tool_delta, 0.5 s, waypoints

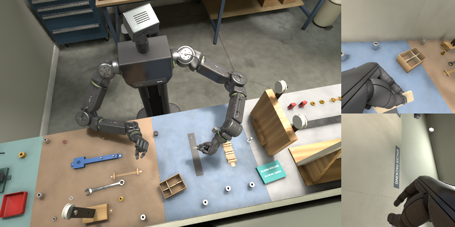R -185 883 254, -11 -17 -98, 80 -60 2, 7, tips 12 25 104, 13 53 105, 5 37 62, -8 34 55, -18 32 50. L 99 960 316, -78 58 24, -1 -40 92, 0, tips 12 -33 105, 14 -44 106, 5 -38 54, -8 -35 48, -18 -34 44. Base. Camera 1098, -4 88 48, 100 5 0

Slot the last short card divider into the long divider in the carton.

R489465421455520510499t500500500i500500500m500500499r500500500l500500499 L599505578463534489500t501488496i501507497m500501501r500500500l500500500 B500500500
